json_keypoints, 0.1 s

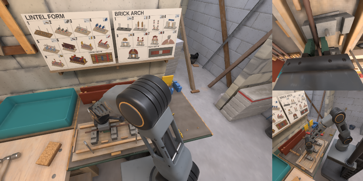R 366 255 63, 0 0 -100, -100 -1 0, 21. Base. Head -12 44. Camera 20 150 677, 70 -15 -69, -21 -98 0
{"arm": {"points": [366.3, 255.4, 182.7, 386.8, 255.4, 62.7, 345.8, 254.9, 62.7]}, "base": [0.0, 0.0, 0.000], "head": [-0.209, 0.767]}

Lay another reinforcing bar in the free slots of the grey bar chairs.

{"arm": {"points": [368.4, 256.1, 199.6, 388.9, 256.1, 79.6, 347.9, 255.6, 79.6]}}
